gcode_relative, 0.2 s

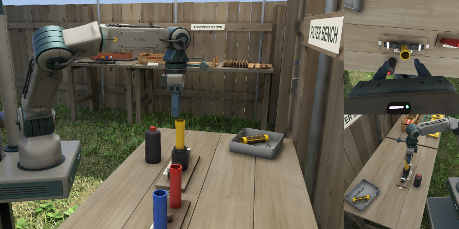R 535 -154 217, 1 1 -100, -24 -97 -1, 70. Camera 381 -1138 479, 14 95 -27, 99 -14 0

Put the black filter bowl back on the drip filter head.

G91 G1 X-23.6 Y28.7 Z-1.7
